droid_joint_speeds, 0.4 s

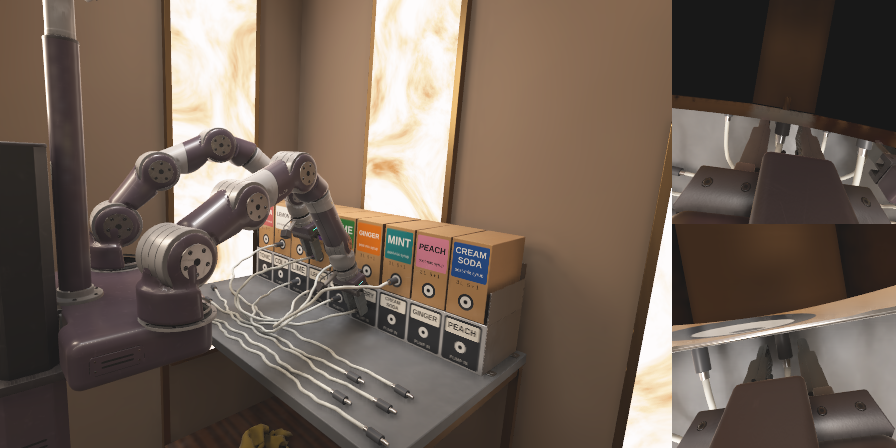R joints -11 59 -4 88 -20 13 29, 625 -98 57, 42 0 -91, 1 -100 0, 34. L joints -9 37 15 74 -8 30 16, 627 113 173, 41 1 -91, 1 -100 0, 34. Torso joints 668. Base. Camera -193 -848 488, 68 72 -16, 73 -68 5

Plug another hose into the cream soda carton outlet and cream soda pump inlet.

[-0.02, -0.33, 0.02, 0.29, -0.03, 0.03, 0.06, 0.64, -0.01, -0.25, 0.04, 0.21, -0.02, 0.01, 0.05, 0.64, 0.000, -0.001, 0.000, 0.000]
